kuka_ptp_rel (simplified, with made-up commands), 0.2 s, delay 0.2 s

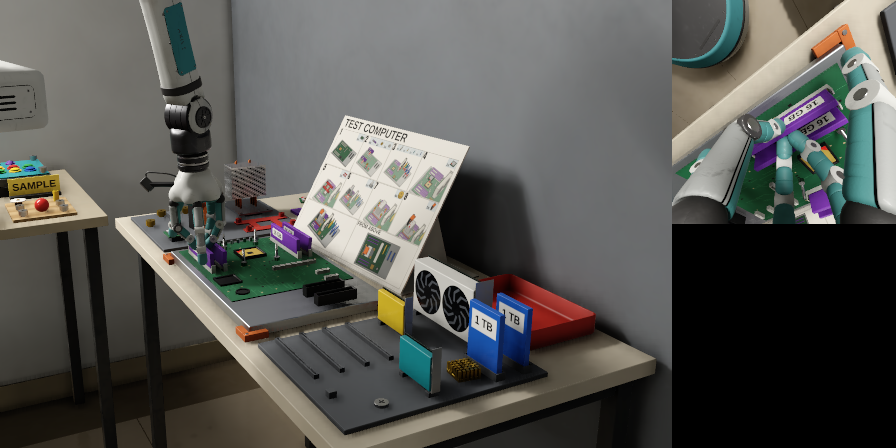R joints -18 58 108 -1 11 27, 511 144 66, 5 1 -100, 99 -15 5, 7, tips 0 -11 146, 89 -29 146, 7 10 146, -7 10 147, -89 -29 145. Torso joints 861. Base. Camera -169 -1200 555, 58 76 -29, 80 -60 0

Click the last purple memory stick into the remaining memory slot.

PTP_REL {A1 6.58, A2 -1.25, A3 -0.08, A4 1.92, A5 1.82, A6 -8.51}
GRIP(16.3)
SET_thumb({thumb_x 0.0, thumb_y -6.3, thumb_z 1.2})
SET_index({index_x 13.1, index_y -3.9, index_z -8.1})
SET_middle({middle_x 4.4, middle_y 4.3, middle_z 0.4})
SET_ring({ring_x -4.8, ring_y 5.8, ring_z 0.5})
SET_little({little_x -11.5, little_y -3.9, little_z -7.0})
